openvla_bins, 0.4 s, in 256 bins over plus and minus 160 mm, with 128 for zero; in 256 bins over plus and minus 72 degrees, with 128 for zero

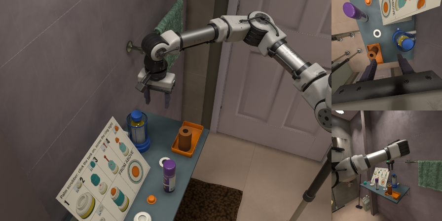R -28 -28 1114, 1 70 72, -95 -21 22, 57. Camera 1037, 0 -70 -72

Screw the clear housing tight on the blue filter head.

done
